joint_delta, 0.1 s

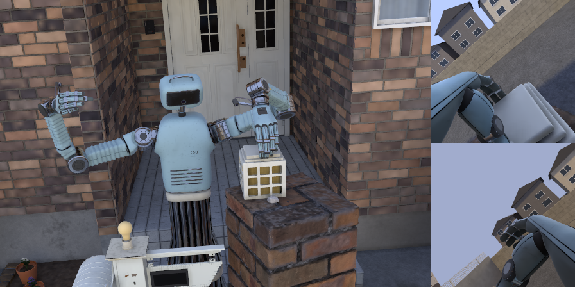R joints 34 71 45 94 -63 70 -118, 369 -341 1737, -2 100 -3, 95 3 32, 108, tips 16 23 126, 25 155 127, 7 155 127, -11 156 122, -28 156 103. L joints 103 90 -65 99 89 -78 36, 525 296 1544, 0 0 -100, -100 0 0, 105, tips 16 -29 127, 25 -150 128, 6 -151 127, -11 -150 122, -27 -149 107. Torso joints 638. Camera 2030 88 2122, -94 3 -34, 5 100 -6

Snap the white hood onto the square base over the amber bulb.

R501500499499500500499500 L499500500500499501501484t500485501i500512503m500506502r500504501l500500499
